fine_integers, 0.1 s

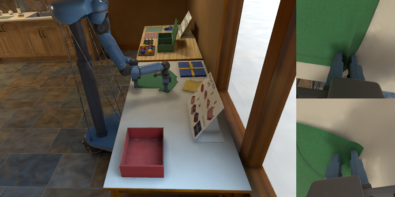R 519 -196 15, 0 0 -100, -22 -97 0, 20. L 279 -66 15, 0 0 -100, -22 -98 0, 14. Base. Camera 165 -1685 974, 11 82 -56, 98 -17 -6
51910,-19616,1478,31197,-3524,43,2025,27940,-6569,1465,31224,-3442,-30,1410,0,0,0

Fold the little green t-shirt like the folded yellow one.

51943,-19439,1350,31206,-3533,25,1144,27984,-6335,1342,31232,-3446,-53,1015,4,16,2
